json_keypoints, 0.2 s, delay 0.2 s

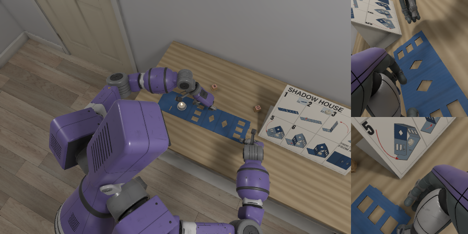R 618 -153 61, 8 66 -75, 66 -59 -45, 32, tips 15 23 124, 21 70 125, 4 70 125, -12 71 122. L 580 98 78, 6 6 -100, -48 88 2, 27, tips 16 -18 107, 16 -77 109, 6 -44 73, -10 -40 65. Base. Camera 150 -257 1160, 24 34 -91, 77 -64 -3
{"right": {"points": [608.5, -231.8, 150.9, 601.2, -137.1, 73.1, 635.8, -168.0, 49.6], "thumb": [15.0, 23.3, 124.0], "index": [21.0, 70.4, 125.5], "middle": [4.1, 70.1, 125.4], "ring": [-12.4, 70.6, 121.7]}, "left": {"points": [572.6, 90.5, 197.2, 568.5, 118.3, 78.1, 591.3, 76.8, 77.1], "thumb": [15.8, -17.6, 107.4], "index": [15.8, -76.6, 109.2], "middle": [5.9, -43.5, 72.7], "ring": [-9.9, -40.0, 64.7]}, "base": [0.0, 0.0, 0.000]}

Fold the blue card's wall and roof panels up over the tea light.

{"right": {"points": [608.5, -231.7, 150.9, 601.0, -136.8, 73.3, 635.8, -167.8, 49.6], "thumb": [15.1, 22.7, 124.5], "index": [20.9, 69.9, 125.6]}, "left": {"points": [599.0, 45.6, 173.2, 591.4, 68.5, 53.5, 610.8, 27.2, 53.1], "thumb": [16.4, -20.5, 106.0], "index": [16.3, -75.7, 107.0], "middle": [6.9, -43.5, 73.8], "ring": [-9.9, -40.0, 65.9]}, "base": [-0.2, 0.0, 0.000]}
